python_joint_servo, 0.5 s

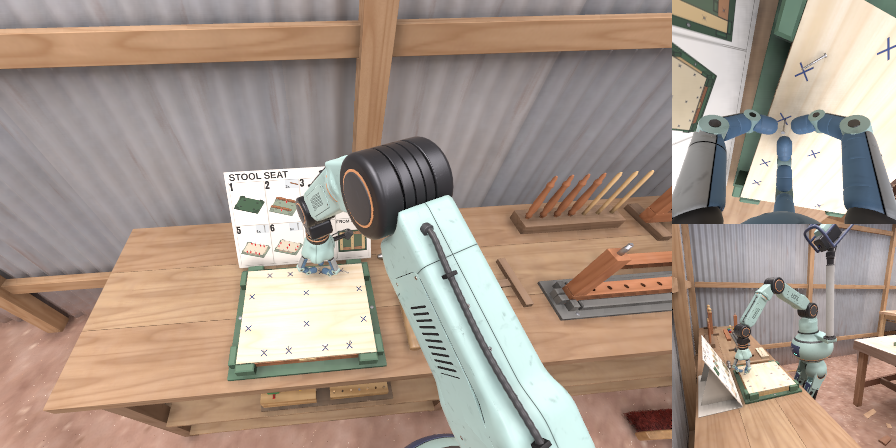R joints -21 52 86 -3 38 -147, 524 209 838, -1 0 -100, -98 18 1, 18, tips 0 -17 132, 15 9 133, -15 9 133. Torso joints 313. Base. Head -5 48. Camera 48 203 1564, 67 -6 -74, -9 -100 0
arm.servo_j([-0.369, 0.902, 1.495, -0.045, 0.671, -2.561])
arm.gripper.move(0.018)
arm.move_thumb(0.000, -0.017, 0.132)
arm.move_index(0.015, 0.009, 0.133)
arm.move_middle(-0.015, 0.009, 0.133)
torso.move(0.313)
base.move(0.000, 0.000, 0.000)
head.move(-0.086, 0.839)

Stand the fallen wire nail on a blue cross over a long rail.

arm.servo_j([-0.266, 0.800, 1.638, -0.035, 0.624, -2.694])
arm.gripper.move(0.013)
arm.move_thumb(0.000, -0.014, 0.133)
arm.move_index(0.013, 0.007, 0.133)
arm.move_middle(-0.013, 0.007, 0.132)
